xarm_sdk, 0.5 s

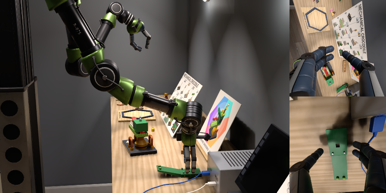R 554 -145 42, 0 0 -100, -1 -100 0, 73, tips 0 -45 146, 12 45 147, -12 45 147. L 422 461 444, 33 23 -91, 93 -26 27, 20, tips 0 19 146, 12 -18 146, -12 -17 147. Base. Camera 290 -1557 650, 7 97 -23, 100 -7 -1
right.set_servo_cartesian([553.8, -145.5, 42.5, 179.9, -0.1, -0.6])
right.set_gripper_position(492)
right.move_thumb(0.0, -45.4, 145.9)
right.move_index(11.5, 44.8, 147.0)
right.move_middle(-11.5, 44.5, 146.8)
left.set_servo_cartesian([422.1, 460.6, 444.1, 163.3, -17.5, 79.7])
left.set_gripper_position(132)
left.move_thumb(0.0, 19.3, 145.9)
left.move_index(11.5, -17.6, 146.5)
left.move_middle(-11.5, -17.1, 146.5)
base.move(0.0, 0.0, 0.0)

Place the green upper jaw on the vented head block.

right.set_servo_cartesian([553.4, -145.3, 17.2, 179.9, -0.1, -0.6])
right.set_gripper_position(496)
right.move_thumb(0.0, -45.7, 146.0)
right.move_index(11.5, 45.1, 147.0)
right.move_middle(-11.5, 44.9, 146.8)
left.move_thumb(0.0, 19.1, 145.8)
left.move_index(11.5, -18.3, 146.2)
left.move_middle(-11.5, -17.0, 146.5)
base.move(0.0, 0.1, 0.0)
